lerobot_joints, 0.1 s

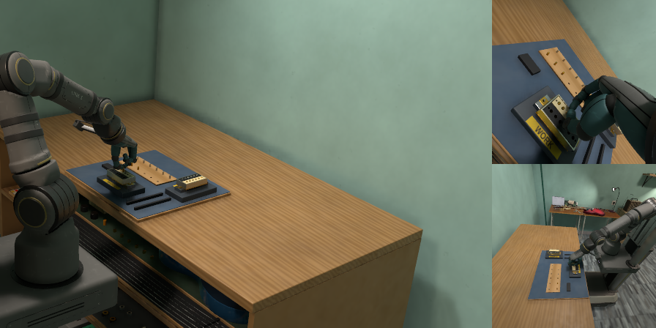R joints -120 24 -88 125 20 21 12, 404 230 59, 0 0 -100, 99 17 0, 0, tips 15 33 91, 16 45 92, 5 36 57. Torso joints 457. Base. Camera -618 -1243 843, 65 66 -38, 73 -67 10
{"j1.pos": -119.5, "j2.pos": 24.0, "j3.pos": -88.4, "j4.pos": 124.8, "j5.pos": 20.0, "j6.pos": 21.2, "j7.pos": 12.3, "grip.pos": 0, "thumb_x.pos": 14.6, "thumb_y.pos": 32.5, "thumb_z.pos": 90.8, "index_x.pos": 16.2, "index_y.pos": 45.1, "index_z.pos": 92.5, "middle_x.pos": 5.5, "middle_y.pos": 36.3, "middle_z.pos": 57.5, "t1.pos": 456.9, "forward.pos": 0.0, "left.pos": 0.0, "turn_left.pos": 0.0}

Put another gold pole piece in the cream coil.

{"j1.pos": -117.9, "j2.pos": 24.1, "j3.pos": -86.4, "j4.pos": 125.3, "j5.pos": 20.4, "j6.pos": 20.1, "j7.pos": 12.3, "grip.pos": 0, "thumb_x.pos": 15.5, "thumb_y.pos": 35.3, "thumb_z.pos": 89.7, "index_x.pos": 16.6, "index_y.pos": 42.4, "index_z.pos": 91.0, "middle_x.pos": 5.5, "middle_y.pos": 36.3, "middle_z.pos": 57.3, "t1.pos": 456.8, "forward.pos": 0.0, "left.pos": -0.1, "turn_left.pos": 0.0}
